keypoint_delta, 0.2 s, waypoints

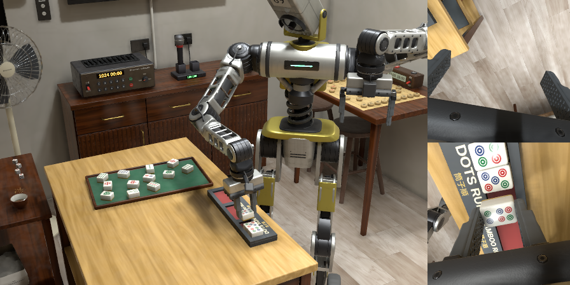R 80 839 1326, 10 99 4, -92 10 -39, 38. L 394 526 1278, 0 100 0, 98 0 -22, 110. Base. Camera 903, -1 42 91, 100 2 0

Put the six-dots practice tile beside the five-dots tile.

R500504499492500497508498504 B500500500
